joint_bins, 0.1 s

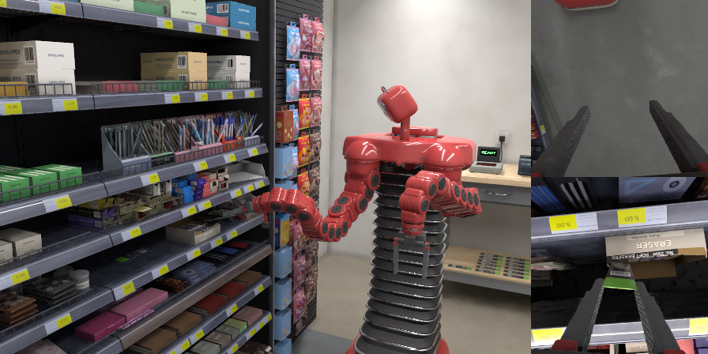R joints 19 21 -7 20 -76 -33 47, 591 -565 92, -1 -93 -37, 98 -7 17, 41. L joints 47 37 -29 5 22 -40 19, 655 169 9, 0 0 -100, 0 100 0, 80. Torso joints 472. Camera 2225 481 633, -86 -47 -20, -48 88 0

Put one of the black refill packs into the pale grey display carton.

127 127 128 129 127 128 125 100 128 128 128 128 128 128 128 255 128
